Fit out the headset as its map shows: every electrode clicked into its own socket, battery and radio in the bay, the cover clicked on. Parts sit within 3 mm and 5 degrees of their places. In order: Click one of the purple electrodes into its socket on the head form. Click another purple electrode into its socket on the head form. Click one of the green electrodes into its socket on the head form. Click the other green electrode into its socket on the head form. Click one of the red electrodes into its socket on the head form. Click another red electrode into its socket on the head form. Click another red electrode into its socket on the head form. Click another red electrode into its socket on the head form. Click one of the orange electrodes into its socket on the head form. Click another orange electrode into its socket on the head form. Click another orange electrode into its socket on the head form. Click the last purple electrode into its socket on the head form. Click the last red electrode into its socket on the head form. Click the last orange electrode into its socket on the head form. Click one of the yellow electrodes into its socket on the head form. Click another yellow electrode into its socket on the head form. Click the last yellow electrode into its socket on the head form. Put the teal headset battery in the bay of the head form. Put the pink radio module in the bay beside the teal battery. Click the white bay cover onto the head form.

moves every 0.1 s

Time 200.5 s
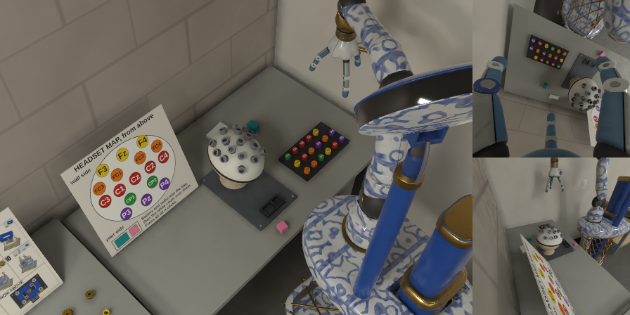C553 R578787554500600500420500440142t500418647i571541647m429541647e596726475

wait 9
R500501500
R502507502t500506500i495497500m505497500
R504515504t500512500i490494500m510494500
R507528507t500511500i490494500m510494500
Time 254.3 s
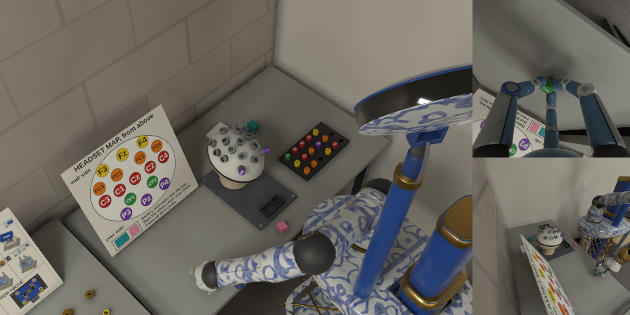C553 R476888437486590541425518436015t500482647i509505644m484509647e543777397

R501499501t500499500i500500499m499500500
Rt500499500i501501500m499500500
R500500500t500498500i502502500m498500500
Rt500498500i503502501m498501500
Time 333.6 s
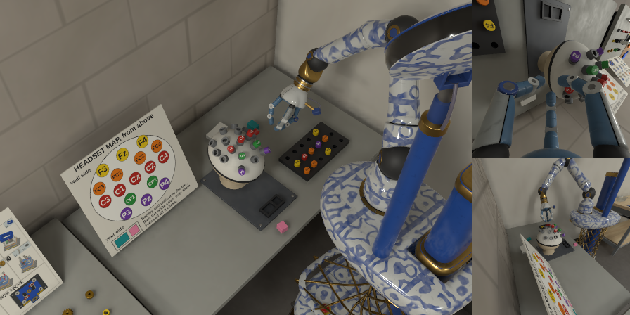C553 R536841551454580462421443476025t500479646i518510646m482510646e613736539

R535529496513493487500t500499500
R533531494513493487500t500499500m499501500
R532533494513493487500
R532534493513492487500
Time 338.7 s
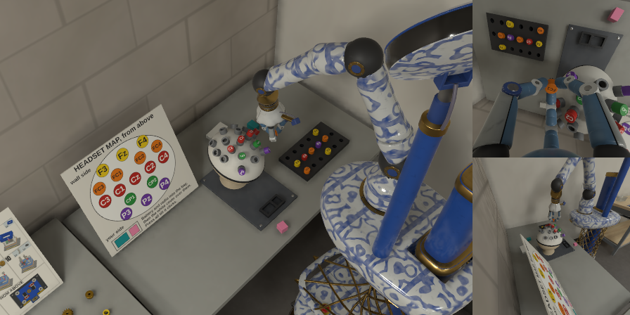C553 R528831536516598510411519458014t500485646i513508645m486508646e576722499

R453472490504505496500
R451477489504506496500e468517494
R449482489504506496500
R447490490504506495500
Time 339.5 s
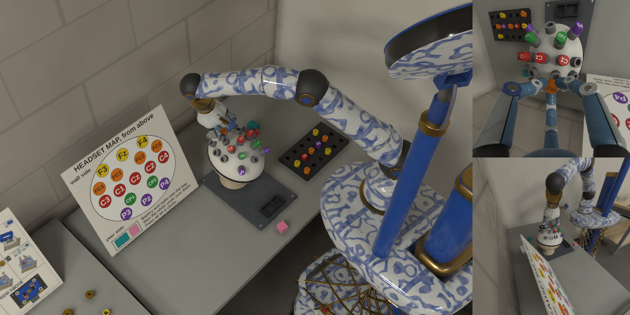C553 R489822529531594516409534475014t500485646i513508645m486508646e546746497

R496514501
R501508501
hold
hold
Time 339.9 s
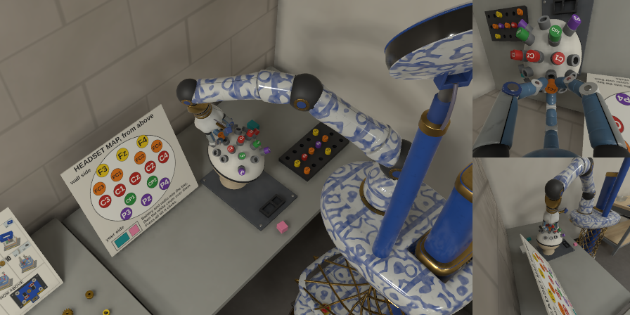C553 R488826529532593517409535477014t500485646i513507646m487508646e544749497

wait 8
R501500501
R501501502
R501502502
R502504501
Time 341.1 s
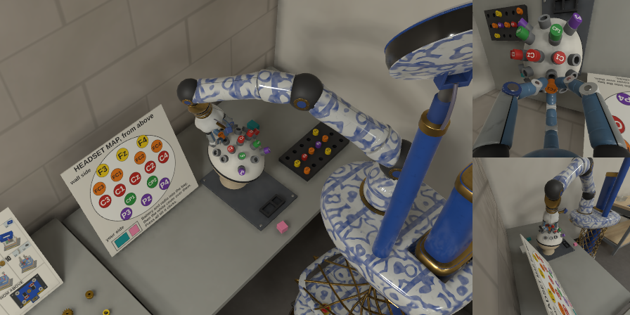C553 R488827530531593517409535477014t500485646i513507646m487508646e544749497

R502504501
R502504501
R502504501
R502504501
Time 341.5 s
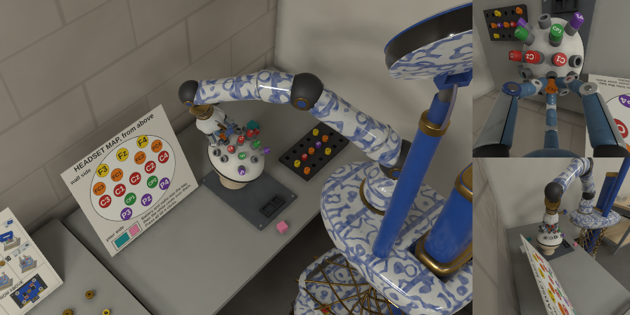C553 R489829530531593517409535477014t500485646i513507646m487508646e544748497

R502504500
R502505501
R502505501
R501504501
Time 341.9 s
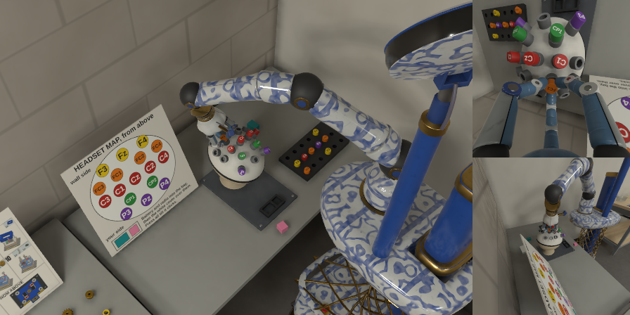C553 R490831530531593517409535477014t500485646i513507646m487508646e544748498

R502504501
R502505501
R502506501
R503508501
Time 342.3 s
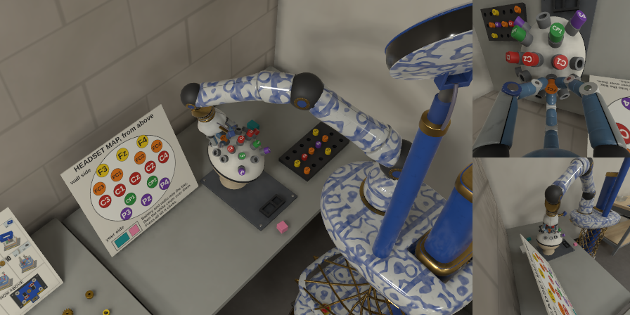C553 R490832531531594517409534477014t500485645i513507645m487508646e544748498

R504510502
R504511502
R500499501
R500499501
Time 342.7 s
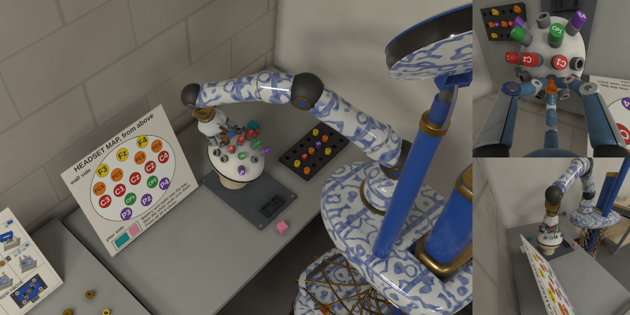C553 R490832531531593517409535477014t500485645i513507645m487508646e544749498

Ri476486483
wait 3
R501499501
R501497501
hold
hold
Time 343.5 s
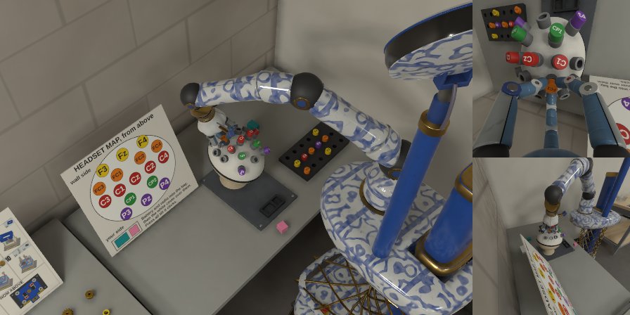C553 R490832530531593517409535477014t500485645i513507645m487508646e544748498

R501499500
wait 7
Rt500513493i482490489m517490489
R500498500501501500500t500504498i494497497m505497497
R500498500501502500500t500499500i501500500m499500500
R500497500t500499500i501500500m499500500
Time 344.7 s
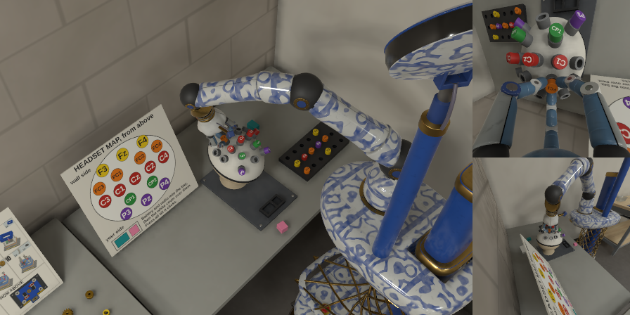C553 R490831531532593517409535479018t500484646i515509646m485509646e544749498

R498491499t500498500i501500500m499500500
R497485498500500501500t500498500i501500500m499501500
R502480501499499501500i501500499m499501499
R511478505498498502500t500498500i502501500m498501500
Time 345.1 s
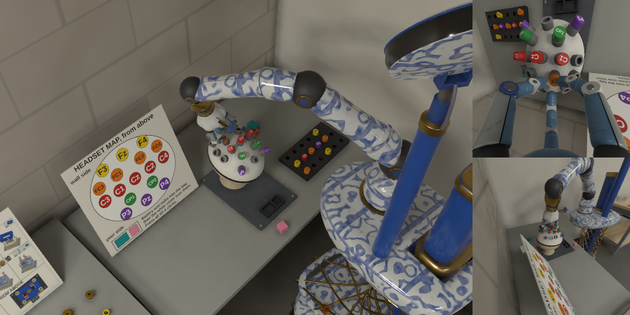C553 R490824531530594516409533477021t500482646i516509646m484510646e546746497

R527483513498497503500t500497500i502502500m498501500
R542491520498496503500t500497501m498501501
R548499523497496503500
R549506524497496503500
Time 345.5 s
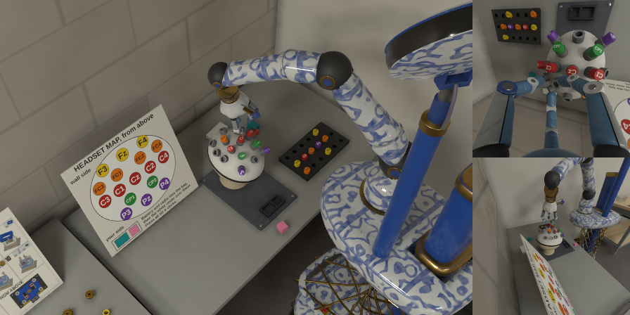C553 R506822538525596515408528472026t500479646i518511646m482511646e560733500

R548512524497496503500m499500500
R547517523497496503500
R546521522497495503500
R545523522497495503500
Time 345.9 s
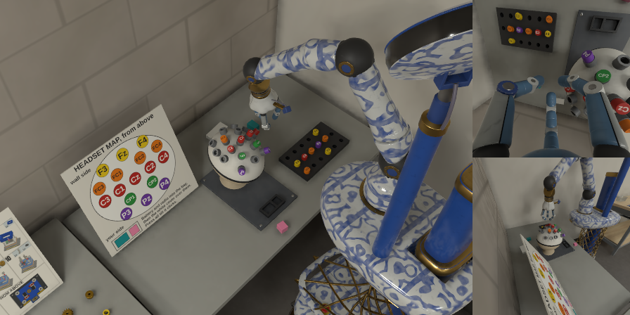C553 R529831549518598512410521463027t500478647i518511646m481511647e572725503

R543525522497496503500
R542528521497496503500
R541530520497496503500
R540531520498496503500
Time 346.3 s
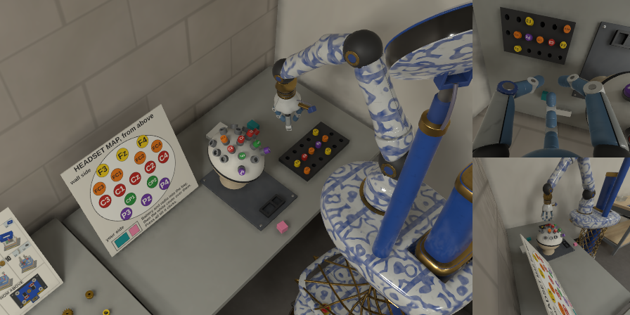C553 R547844558513599508411515456027t500478647i518511646m481511647e579725510

R540533520498496503500
R539534519497495503500
R539534519497495504500
R538534519498496504500
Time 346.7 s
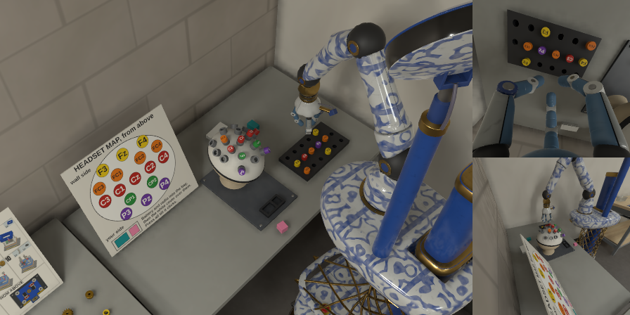C553 R562857565507600505414509450027t500478647i518511646m481511647e584729522

R538535518498496504500
R537535518498495503500
R533532516498495503500
R526527513498496503500
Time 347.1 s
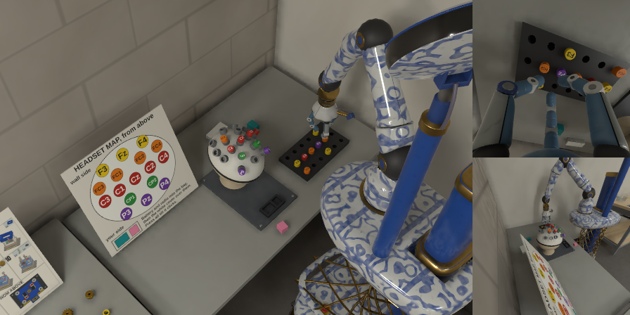C553 R579874573501600501418502443027t500478647i518511646m481511647e593738538

R516520508499498502500
R507514503
R502507500
R501501500500500500500
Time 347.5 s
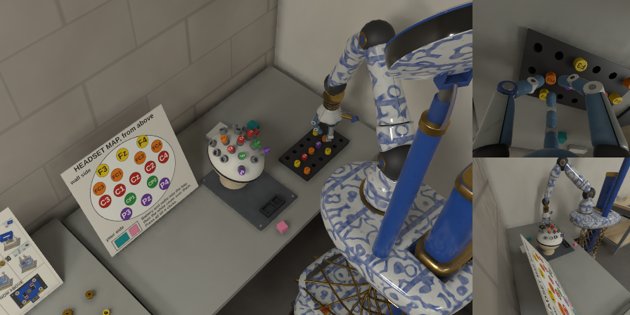C553 R582879575500600500418500442027t500478647i518511646m481511647e597743543

R500499500
hold
hold
R500500500
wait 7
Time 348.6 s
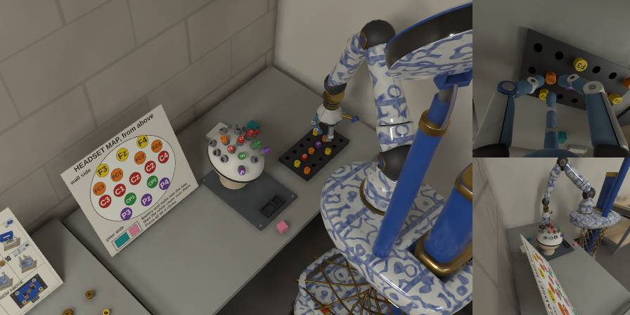C553 R582879575500600500418500442027t500478647i518511646m481511647e597743543

R500506500
R500512500
R500514501
R500513500
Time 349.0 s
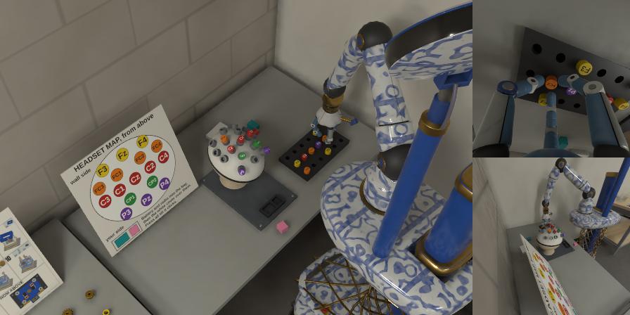C553 R582883575500600500418500442027t500478647i518511646m481511647e596746545

R500508499
hold
R501500500
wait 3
Rt500505500i497498500m504498500
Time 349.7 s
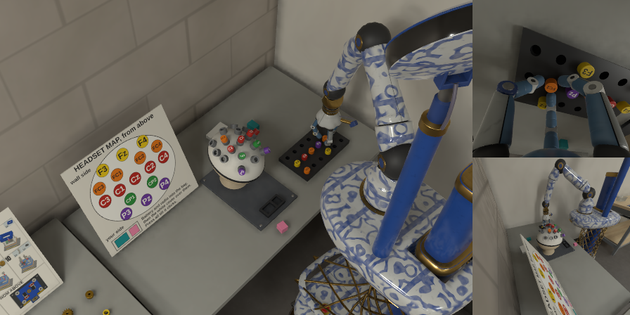C553 R582885575500600500418500442027t500479647i518511646m481511647e596748546

R500500500500501500500
Rt500505500i497498500m504498500
Rt500505500i497498500m504497500
Rt500501500i496498500m504497500
Rt500504498i496497498m505497497
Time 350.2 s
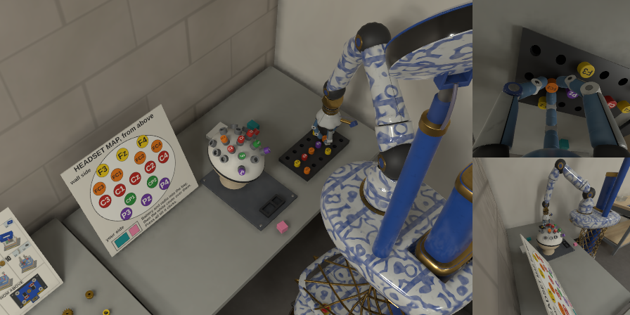C553 R582885575500600500418500443018t500484647i515509647m485509647e595748546

R500499500t500512494i486492492m515491491
R500493500t500519489i478488485m523487484
R500485500t500520488i476487483m524486483
R498472499499501501500t500520489m524486483e504480485
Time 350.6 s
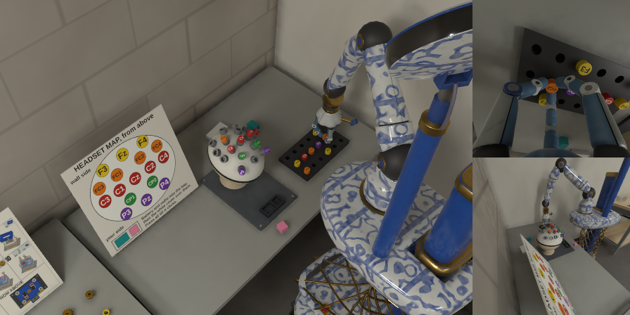C553 R582882575500600500418500443014t500486646i514508646m487508646e596746545

R494462498i476486484e505474479
R484458495497502501500e504474477
R475459492495504501500e501478478
R468463490495505501500e497483481
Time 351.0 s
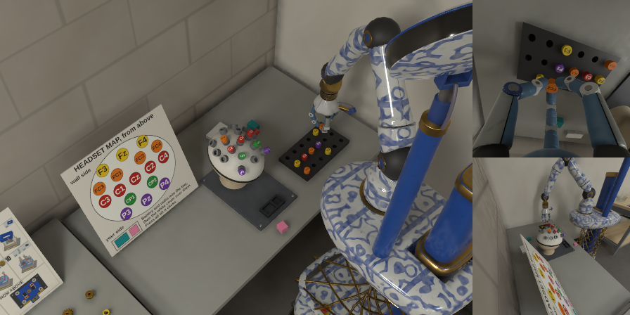C553 R576865573498600497416497446014t500486646i514508646m487508646e597735535

R463466488495505501500e494487483
R460469487494505502500e492491486
R460471486494505502500
R459473486494505502500
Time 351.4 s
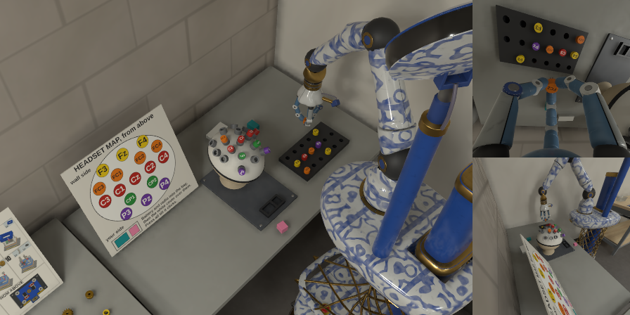C553 R559851567496599489412491454014t500486646i514508646m487508646e594730528

R457474486494505502500
R457476485494505502500
R457477485494505502500
R457478484494505503500
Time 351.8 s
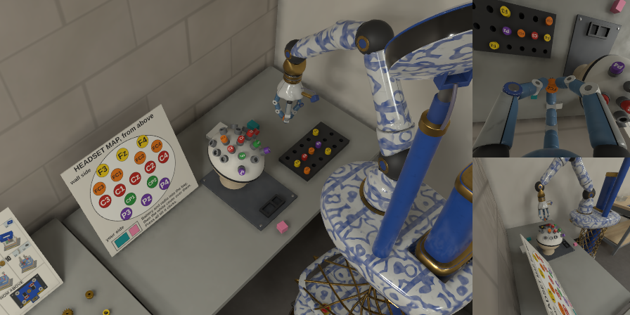C553 R540840560492598482409486461014t500486646i514508646m487508646e589729525

R457479484494505503500
R457480483494505502500
R456480483494505502500
R457482483495505502500
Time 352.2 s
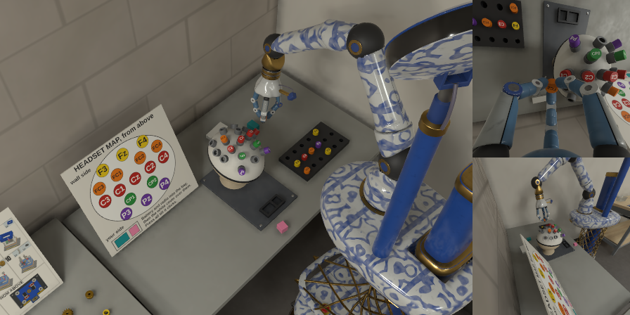C553 R521830553488596474407480470014t500486646i514508646m487508646e583731524

R460484483495504502500
R466488485496503502500
R474493488497503502500
R485500492
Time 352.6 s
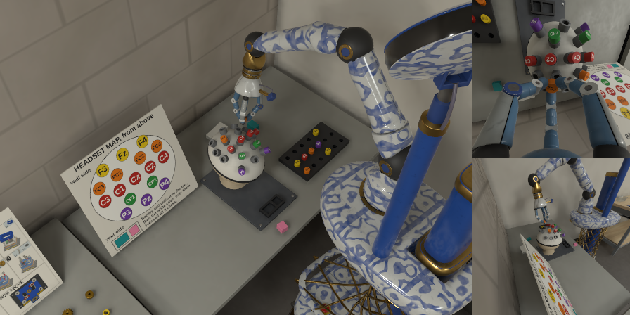C553 R505825546485594469406477476014t500486646i514508646m487508646e576734524

R494504496499501501500
R498504498
hold
hold
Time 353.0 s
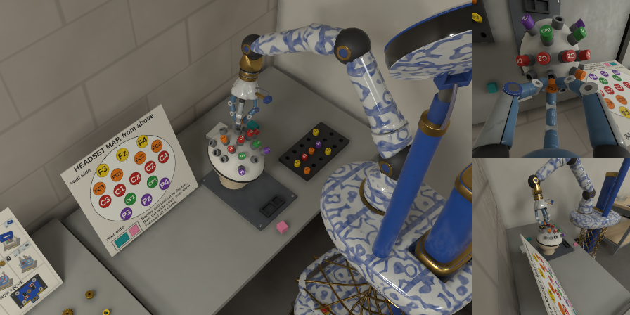C553 R504826545484593469406476477014t500486646i514508646m487508646e576734524

Ri476485483m525487483
hold
hold
Rt500517491i479487486m522488486
Rt500513493i483490489m517490489
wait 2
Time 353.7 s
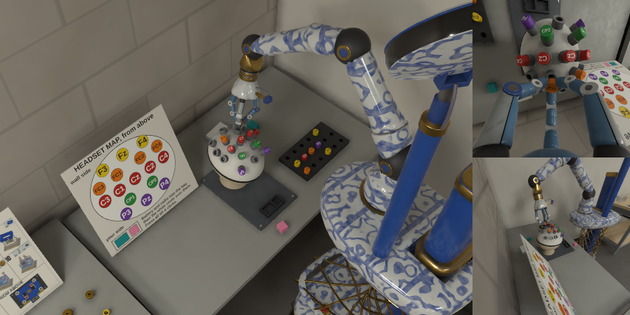C553 R504826545483593469406476477015t500485646i514508646m487508646e576734524

R500500501
R500502501
R500503500
R500504499
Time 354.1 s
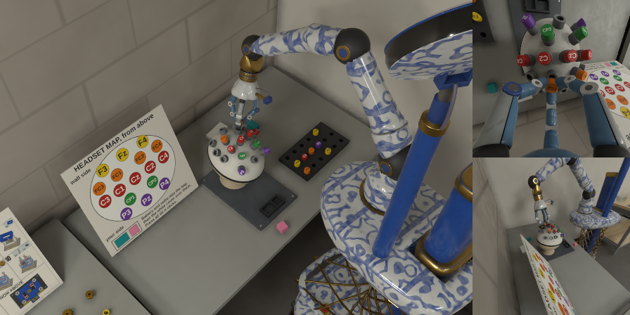C553 R504827545483593469406476477015t500485646i514508646m487508646e575735524

R499504498
R499505498
R499505499
R500505499
